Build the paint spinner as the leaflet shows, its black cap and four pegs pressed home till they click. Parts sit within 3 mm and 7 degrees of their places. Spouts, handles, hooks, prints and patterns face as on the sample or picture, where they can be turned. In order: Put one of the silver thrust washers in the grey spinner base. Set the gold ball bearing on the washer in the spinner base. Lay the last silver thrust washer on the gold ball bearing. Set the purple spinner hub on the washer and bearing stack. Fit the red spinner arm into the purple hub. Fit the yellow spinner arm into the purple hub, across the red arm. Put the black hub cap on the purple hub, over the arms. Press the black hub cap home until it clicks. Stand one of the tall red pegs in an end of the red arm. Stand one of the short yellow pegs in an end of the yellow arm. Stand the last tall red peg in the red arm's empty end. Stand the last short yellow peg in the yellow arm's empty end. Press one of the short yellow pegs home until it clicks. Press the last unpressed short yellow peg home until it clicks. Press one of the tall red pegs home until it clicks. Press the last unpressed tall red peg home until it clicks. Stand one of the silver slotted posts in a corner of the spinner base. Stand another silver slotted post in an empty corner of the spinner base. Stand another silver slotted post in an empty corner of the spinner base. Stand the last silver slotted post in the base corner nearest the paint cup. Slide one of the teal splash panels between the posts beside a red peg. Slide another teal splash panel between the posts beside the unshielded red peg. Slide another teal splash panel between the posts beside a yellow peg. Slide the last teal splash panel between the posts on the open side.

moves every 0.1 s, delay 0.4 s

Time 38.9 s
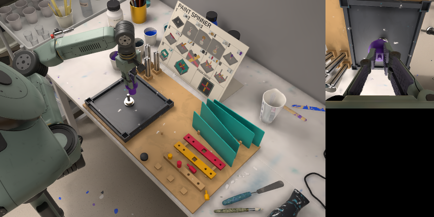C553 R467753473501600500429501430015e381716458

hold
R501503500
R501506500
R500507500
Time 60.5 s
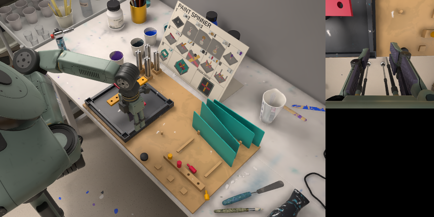C553 R475767431503600497568496427043e385712458

R505519483e527518508
R502513493
R500506499
hold
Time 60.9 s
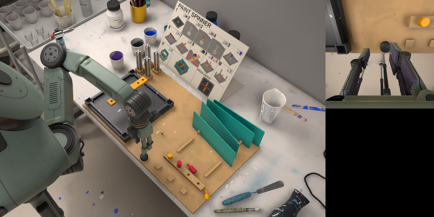C553 R482777411500600500568500427043e407713465

hold
hold
R500503500
R500507500
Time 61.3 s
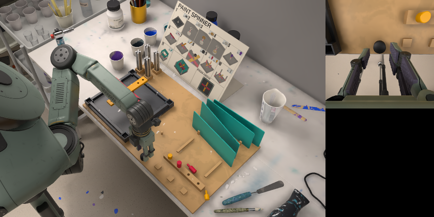C553 R482781409500600500569500427043e414718467

R500514500
R500517500
R500516500
R500510500
R500506500
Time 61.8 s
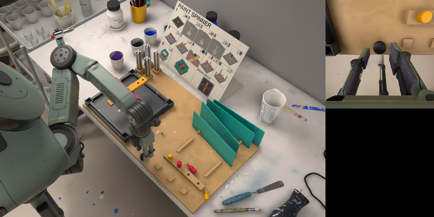C553 R482783409500600500569500427043e414718467

R500503500
hold
hold
R500500500500500500479
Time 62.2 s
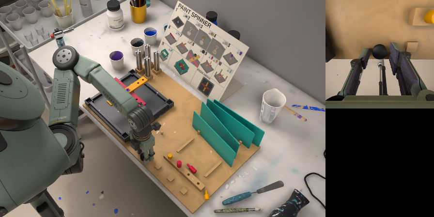C553 R482789409500600500569500427043e415721468

hold
hold
hold
hold
